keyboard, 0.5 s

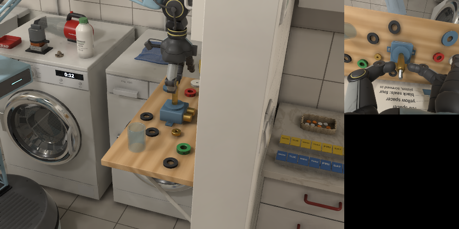R 27 712 1301, 0 100 0, 24 0 97, 28, tips 0 -27 158, 30 124 157, 0 25 160, -30 122 159. Base. Camera 1799, 1 53 85, 100 -2 0

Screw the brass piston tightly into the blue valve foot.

> q16 x1
